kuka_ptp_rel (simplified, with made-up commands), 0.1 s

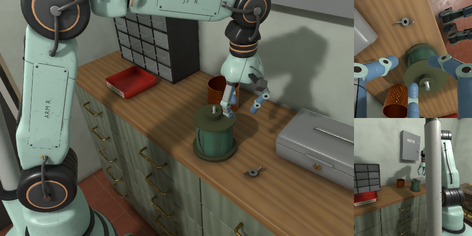R joints 27 5 91 5 75 -150, 400 -187 202, 0 0 -100, -54 84 0, 52, tips 0 -34 147, 29 17 147, -30 17 147. Torso joints 189. Base. Camera -82 -541 638, 49 62 -62, 74 -67 -8

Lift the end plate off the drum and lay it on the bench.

PTP_REL {A1 -2.81, A2 -1.01, A3 1.25, A4 -0.48, A5 -0.45, A6 2.88}
GRIP(51.7)
